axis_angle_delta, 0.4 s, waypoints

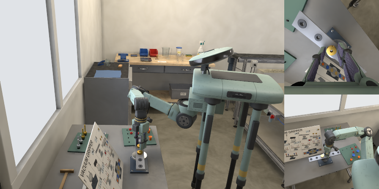R 463 283 121, 0 0 -100, -84 54 0, 36. Base. Camera 232 1404 860, 19 -91 -36, -98 -21 4

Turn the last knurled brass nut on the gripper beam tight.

position: 0.0 -0.1 0.0; rotation: 0.00 0.00 1.00 24.3; gripper: 0.0
base: 0.0 0.0 0.0
